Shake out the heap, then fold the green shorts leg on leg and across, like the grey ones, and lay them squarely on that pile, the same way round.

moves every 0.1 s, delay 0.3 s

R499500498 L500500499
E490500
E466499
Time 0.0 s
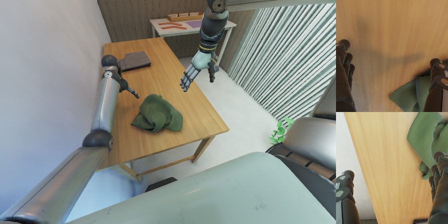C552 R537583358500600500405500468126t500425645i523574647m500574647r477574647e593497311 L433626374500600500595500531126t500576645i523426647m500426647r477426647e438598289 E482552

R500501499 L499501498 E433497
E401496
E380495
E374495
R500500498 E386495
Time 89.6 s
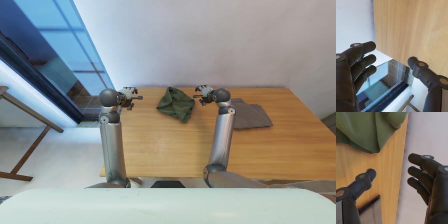C552 R554630388485567573486425565053t500464645i523534646m500534647r477534647e550631267 L447617368504571571496571429052t500536645i523466647m500466647r477466647e451635256 E500552

B514500500
hold
hold
hold
hold
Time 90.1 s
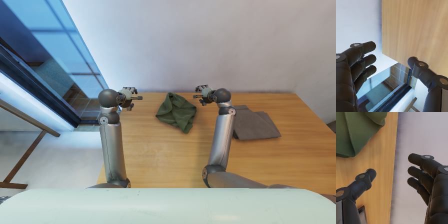C553 R554630386485567573486426566053t500464645i523534646m500534647r477534647e549631266 L447618366504571570496570429052t500536645i523466647m500466647r477466647e451634255 E500552

hold
hold
hold
hold
hold
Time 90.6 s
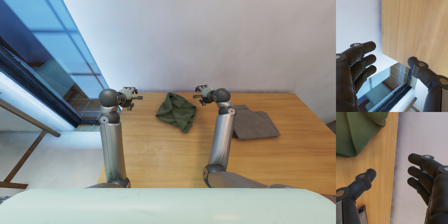C553 R554630387485567573486426566053t500464645i523534646m500534647r477534647e550631267 L447618367504571570496570429052t500536645i523466647m500466647r477466647e451634256 E500552

hold
R499501500499500500500
R494503502497500500500
R486507504494499499500e500495511
R479511506489498498500e499493516
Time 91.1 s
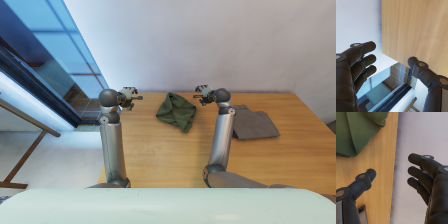C552 R554630387485567573486426565053t500464645i523534646m500534647r477534647e550631268 L447618367504571570496571429052t500536645i523466647m500466647r477466647e451635257 E500552

R471515505485498497500e499490521
R466517502482497496500e500488524
R464519495479496495500e500486526
R465518489477496494500e499484527
R468516483477497493500e499483526
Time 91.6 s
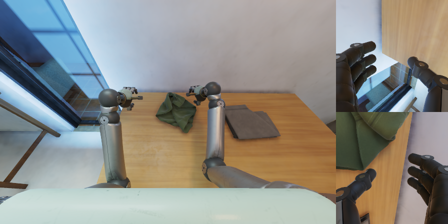C552 R543636390485580558482440578053t500464645i523534646m500534647r477534647e550628274 L447617367504571570496571429052t500536645i523466647m500466647r477466647e451635256 E500552

R473513480478498493500e500483524
R479511479480499494500e499484522
R484508481483500495500e499486518
R489505484488500497500e499488514
R494502489492500498500
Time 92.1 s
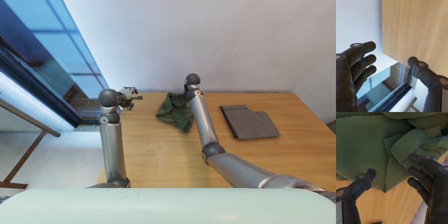C553 R526645381494598520472480594053t500464645i523535646m500534647r477534647e550621286 L447617367504571570496571429052t500536645i523466647m500466647r477466647e451635256 E500552

R498501494
hold
hold
hold
hold
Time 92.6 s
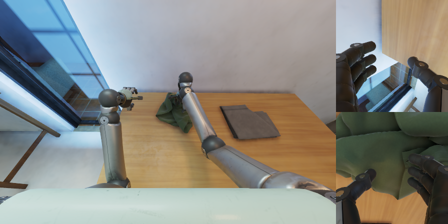C553 R522647375499600503471496596053t500464645i523535646m500534647r477534647e549616292 L447618366504571570496571429052t500536645i523466647m500466647r477466647e451635256 E500552

hold
R499501499
hold
R500500499
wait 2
R500504499t500502500i500498500m500498500r500498500
R500507499t500506500i500495500m500494500r500494500
R500509499t500509500i500491500m500491500r500491500
R501508499t500511500i500489500m500489500r500489500
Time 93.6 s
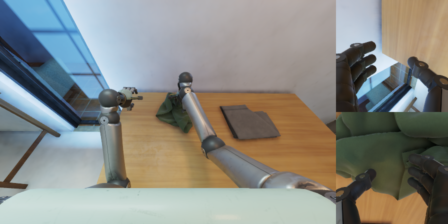C553 R522647375499600504471496596053t500464645i523535646m500534647r477534647e549616291 L447618367504571570496571429052t500536645i523466647m500466647r477466647e451635256 E500552

R501508499t500512500i500488500m500488500r500488500
R500508499i500492500m500492500r500493500
R500508499t500507498i500497499m500496499r500496499
R500508499t500501500i500499500m500499500r500499500
R500508499t500503500i500497500m500496500r500496500
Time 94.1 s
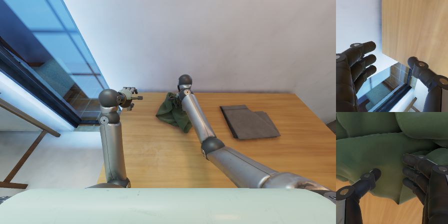C553 R522651375499600503471496596031t500474645i523524647m500523647r477523647e549617290 L447618367504571570496571429052t500536645i523466647m500466647r477466647e451635256 E500552

R500508499t500505498m500497499r500497499
R501508499t500515494i500492497m500492497r500492497
R501508499t500501500i500499500m500499500r500499500
Rt500501500i500499500m500499500r500499500
R500502499t500506499i500496500m500496500r500497500
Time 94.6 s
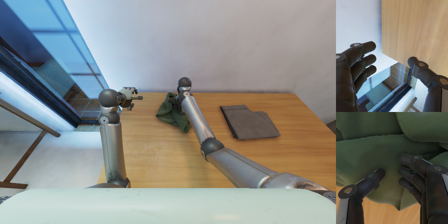C553 R521654375499600503471496596020t500480645i523519646m500518647r477518647e548618289 L447618367504571570496571429052t500536645i523466647m500466647r477466647e451635256 E500552

Rt500496502i500502501m500502501r500502501
Rt500502500i500498500m500499500r500499500
R500500500t500494502i500502501m500503501r500502501
R499500504t500496502
R499500509
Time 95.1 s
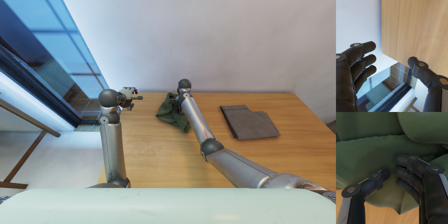C553 R521657375499600504471496596007t500488642i523514646m500513645r477514645e548618289 L447618367504571570496571429052t500536645i523466647m500466647r477466647e451635256 E500552

R498500511
R498501511
R498500511
R498500511
R498500510
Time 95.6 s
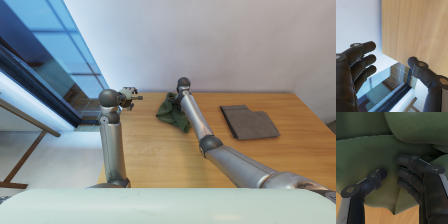C553 R521657379499600503471497596015t500483645i523515646m500515646r477515646e547616292 L447618367504571570496571429052t500536645i523466647m500466647r477466647e451635256 E500552

R498501510
R498500511m500501501
R498500511
R498500511
R498500510m500502500
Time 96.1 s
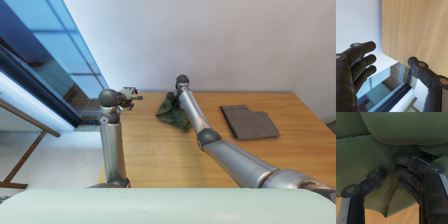C553 R519657385499600503471497596015t500483645i523515646m500515646r477515646e544610297 L447618367504571570496571429052t500536645i523466647m500466647r477466647e451635256 E500552

Rm500502500
R499501501
R500501499t500500499
hold
hold
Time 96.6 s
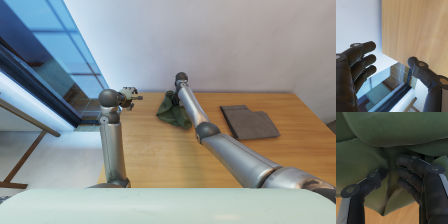C553 R518657390499600503471497596016t500482645i523515646m500516646r477515646e542604301 L447618366504571570496571429052t500536645i523466647m500466647r477466647e451635256 E500552

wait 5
R501487498503500501500t500497500i500504500m500505500r500504500
R502473497507500502500t500493500i500508500m500510500r500508500
R503473496509500503500t500490500i500511500m500514500r500511500
R506479496509500503500t500488500i500512500m500512500r500512500
R510483495508500502500t500488500i500512500m500510500r500512500
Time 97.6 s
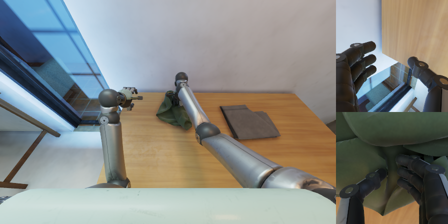C553 R518656390499600504471496596016t500482644i523515646m500516647r477515646e543606300 L447618366504571570496571429052t500536645i523466647m500466647r477466647e452635256 E500552

R514485494508500502500t500490500i500509500r500509500
R520488493508500502500m500504500r500506500
R525489493508500502500
R530491492508500502500
R534493490508500503500
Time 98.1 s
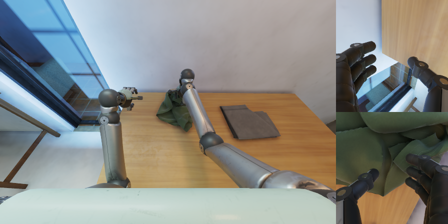C553 R522643389494597522472477593047t500468645i523532647m500532647r477531646e548614293 L447618366504571570496571429052t500536645i523466647m500466647r477466647e452635256 E500552

R539495489508500503500
R539497490508500502500
R525499493
hold
hold
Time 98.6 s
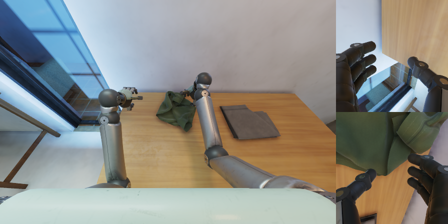C553 R539638385488592536473462588052t500464644i523534647m500534647r477534646e553623283 L447618367504571570496571429052t500536645i523466647m500466647r477466647e452635256 E500552

hold
hold
hold
hold
R502500499500503501500 L508503502498494496500t500502500i500499500m500499500r500499500
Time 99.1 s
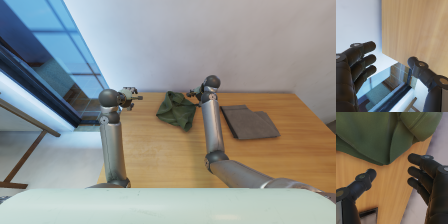C553 R546637383488591540474458587052t500464644i523534647m500534647r477534646e553625280 L447618367504571570496571429052t500536645i523466647m500466647r477466647e451635256 E500552

R504499500499506502500 L516506504495488493500
R505499500498507503500 L517508505494485492500
R505499499498507503500 L517508505495485491500i500499500m500499500r500499500
R505498499498507502500 L518508505494485491500
R505498499498507502500 L519508505494486491500
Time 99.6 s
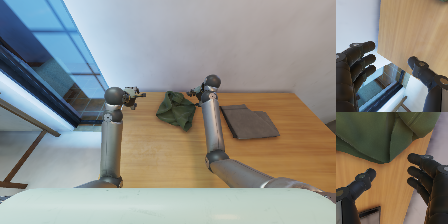C552 R547637384488591540480459589052t500464644i523534647m500534647r477534646e554625280 L451619368501574567509567426054t500537645i523465647m500465647r477465647e443634259 E500552

R505498499498507503500 L519507505495486491500
R505499499498507503500 L519507504495486491500
R505499499499506502500 L518507505494485491500
R505499499499506502500 L518508505494485491500
R505499499498507503500 L518507505495486492500
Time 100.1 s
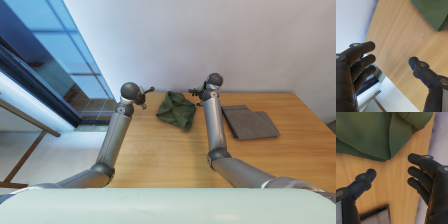C553 R549636384489592537494462592052t500464644i523534647m500534647r477534646e556624282 L461623371496581559541555427055t500537645i523465647m500465647r477465647e433630269 E500552

R505499500498507503500 L518507505495486492500
R505498500498507502500 L518507505494486491500
R505498499498507502500 L517507505494486491500
R505499499498507502500 L517507505495485491500
R505499499498507502500 L517508505495485491500
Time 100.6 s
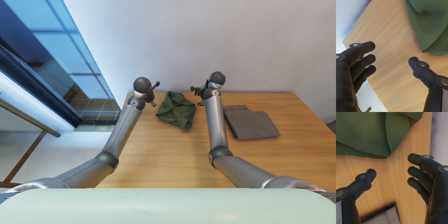C553 R552635384489593536507465593052t500464644i523534647m500534647r477534646e557623283 L471628374494587548568539438055t500537645i523465647m500465647r477465647e436626278 E500552

R505498499498506503500 L518508505495486491500
R505498499498506503500 L517508505494486492500
R504499499498507502500 L517507505494486492500
R504499499499507502500 L517507505495485491500
R505499499499507503500 L517507505495485491500
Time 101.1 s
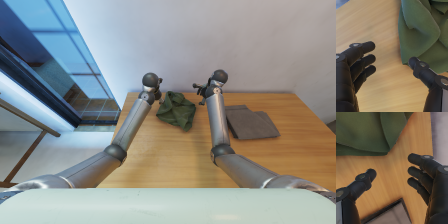C553 R555634384489594533521470593052t500464644i523534647m500534647r477534646e559622285 L480632377498593538588520456055t500537645i523465647m500465647r477465647e444622285 E500552

R505498499498507503500 L517508505495486492500
R504498499498507502500 L517507505495486492500
R504498499498507502500 L517508505495485491500
R505499499498506502500 L516508505495485491500
R505498499498506502500 L516507505494486492500
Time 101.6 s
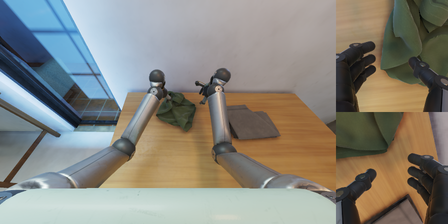C553 R557633384489594531534474590052t500464644i523534647m500534647r477534646e561621287 L490636381504596528598502482055t500537645i523465647m500465647r477465647e454617289 E500552

R504498499498507503500 L516507505495486492500
R504499499498507503500 L516507504496486492500
R502500499 L509505501497492495500
L502502500499497498500
L499500499
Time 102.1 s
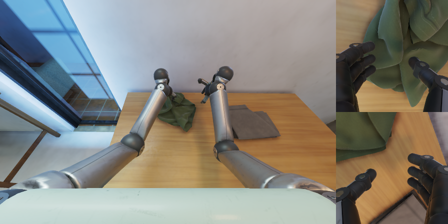C553 R560632384488595529547480586052t500464644i523534647m500534647r477534646e562619289 L499640384513597520598485510055t500537645i523465647m500465647r477465647e464612292 E500552

hold
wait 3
R499500499 L498500499
hold
hold
hold
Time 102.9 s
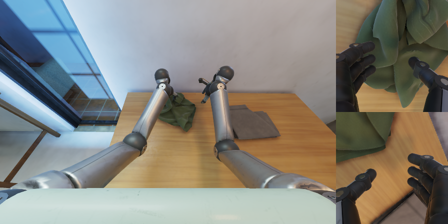C553 R560632384488595528548481585052t500464644i523534647m500534647r477534646e563619289 L501641384515597519597482515055t500537645i523465647m500465647r477465647e467611292 E500552

L500507499
L500510500
hold
hold
hold
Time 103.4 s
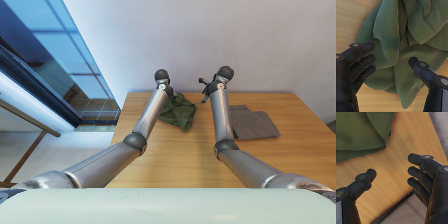C553 R560632384488595528548481585052t500464644i523534647m500534647r477534646e563619289 L501643384515597519597482515055t500537645i523465647m500465647r477465647e467611292 E500552

R499502499e503500504 L499503499
R499509499e503506504 L499510499e501507502
R500517499e501514502 L499518499e501514502
R499523499e499519501 L500523499e501518501
R499524499e499520501 L500523499e501519501
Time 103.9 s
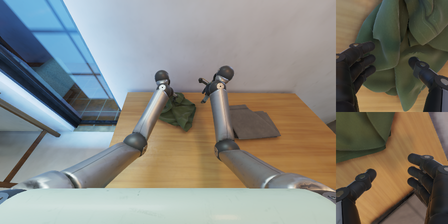C553 R560632384488595529548480585052t500464644i523534647m500534647r477534646e563618289 L501643385515597519597482515055t500537645i523465647m500465647r477465647e467611292 E500552

R499519499e500518503 L499519499e500518502
R499512499e501513504 L499512499e500513503
hold
hold
L499500498
